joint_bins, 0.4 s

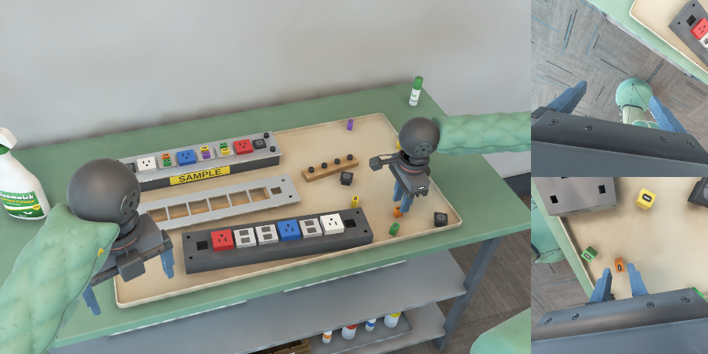R joints 115 68 -112 127 97 -86 -15, 597 -336 56, 0 0 -100, 95 -31 0, 29. L joints 118 68 -84 122 -63 110 -120, 544 344 313, 0 0 -100, 0 -100 0, 110. Torso joints 447. Camera 52 432 1004, 59 -40 -70, -55 -83 1

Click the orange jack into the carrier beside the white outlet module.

127 127 122 128 123 134 128 67 128 128 128 128 128 128 128 255 128
